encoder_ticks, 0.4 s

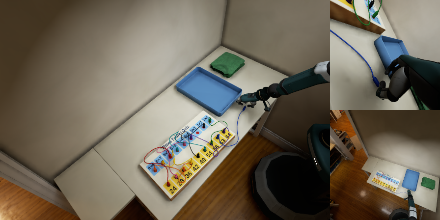R joints 30 13 132 -3 -20, 463 -233 38, -5 -20 -98, 97 -26 0, 13, tips 17 27 107, 18 67 108, 6 44 75. Torso joints 486. Base. Camera 760 633 1098, 14 -59 -79, -99 -13 -8
2394,2195,3545,2011,1824,13,17,27,107,18,67,108,6,44,75,486,0,0,2048

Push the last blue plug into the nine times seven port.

2395,2212,3547,1994,1824,13,17,28,107,18,67,108,6,44,74,486,0,0,2048
